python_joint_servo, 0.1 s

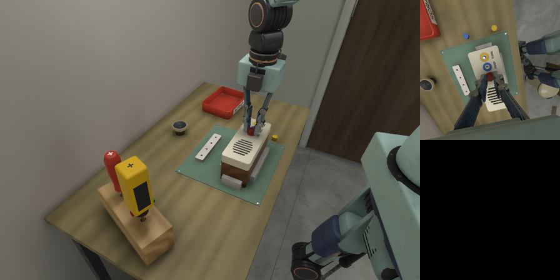R joints 15 25 -22 127 17 31 -125, 340 -211 118, -1 0 -100, -97 26 1, 17. Torso joints 437. Camera 345 359 525, 15 -76 -64, -98 -21 2
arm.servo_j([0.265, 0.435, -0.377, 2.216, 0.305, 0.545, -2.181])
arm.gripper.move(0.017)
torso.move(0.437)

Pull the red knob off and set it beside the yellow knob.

arm.servo_j([0.262, 0.430, -0.380, 2.216, 0.301, 0.550, -2.177])
arm.gripper.move(0.000)
